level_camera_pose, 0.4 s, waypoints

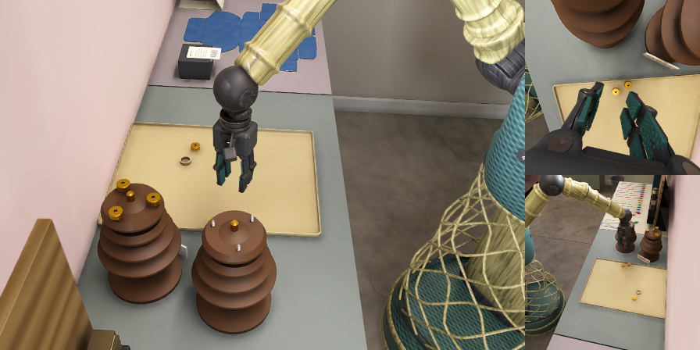R -26 760 794, 0 100 0, -92 0 38, 40. Base. Camera 1765, 3 69 73, 100 -5 0
R493690449500600500408500538040 B500500500

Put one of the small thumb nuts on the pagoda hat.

R493726463500600500410500543040
